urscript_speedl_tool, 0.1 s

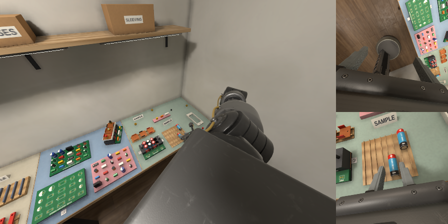R 120 737 507, -39 70 60, 84 1 54, 35. L -470 247 -84, 0 100 0, 14 0 99, 110. Base. Head -52 44. Camera 806, 0 69 72, 100 0 0

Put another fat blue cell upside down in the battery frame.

speedl(in_tool([0.000, 0.000, 0.000, 0.00, 0.00, 0.00]), a=5) # right
rq_move(174) # right
speedl(in_tool([0.000, 0.000, 0.000, 0.00, 0.00, 0.00]), a=5) # left
rq_move(0) # left
set_base([0.000, 0.000, 0.00])
set_head([0.00, 0.00])
